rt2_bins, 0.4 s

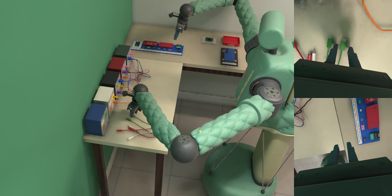R 590 -423 201, 26 0 -97, -2 -100 0, 23. L 769 179 27, 22 -12 -97, -46 -89 0, 29. Base. Camera 493 1458 1366, 11 -72 -68, -99 -16 1

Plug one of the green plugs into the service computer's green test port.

0 128 128 128 128 128 128 202 128 128 120 128 128 128 187 128 128 128
